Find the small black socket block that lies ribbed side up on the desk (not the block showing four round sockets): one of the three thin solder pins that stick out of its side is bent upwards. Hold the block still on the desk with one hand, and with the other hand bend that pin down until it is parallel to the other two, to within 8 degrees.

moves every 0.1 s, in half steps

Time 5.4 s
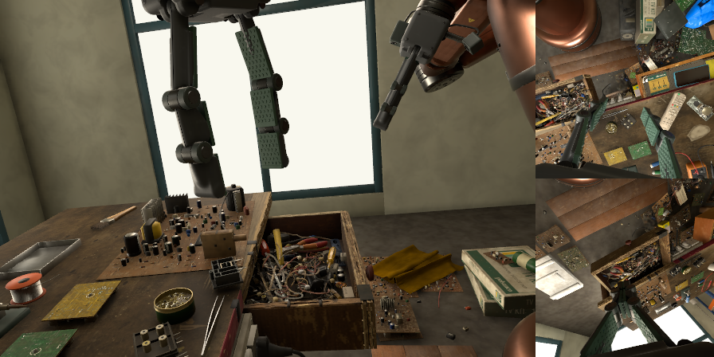C515 R552525428450587497474482405000e608507506 L494517331506600499439502421074e562481287

R501502498e477522494 Le497514508
Re481520495 Le498512506
hold
Re488512496 Le499506504
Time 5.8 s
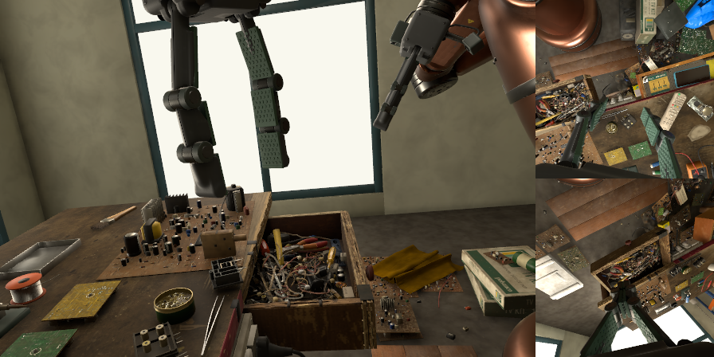C515 R552525428450587497474482405000e605511506 L494517331506600499439502421074e561483288

L500502500
R502502501 L500502500
hold
hold
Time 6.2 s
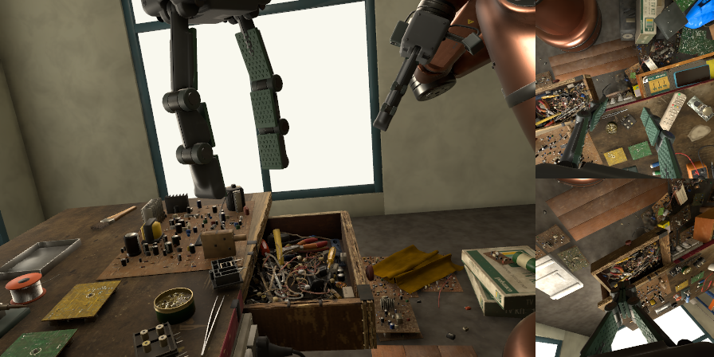C515 R552525428450587497474482405000e604512505 L494517331506600499439502421074e561484289

hold
hold
R500500500
R498500499
R488506486502496504500e492486504 L496504512500492497500e493480499
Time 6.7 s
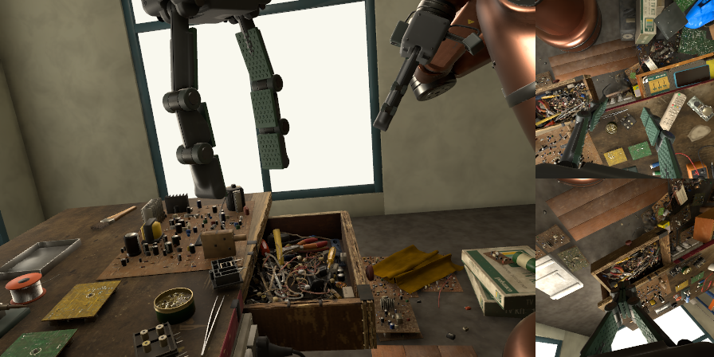C515 R552525428450587497474482405000e604512505 L494517331506600499439502421074e561484288

R475512470503488510500e484464510 L489508527498484496500e484454500
R454522448505480519500e475434516 L478516547498472493500e468424505
R438530433506474525500e473438505 L470524563496464492500e450420514
R428534420506470528500e477460487 L465530574497456490500e433436524
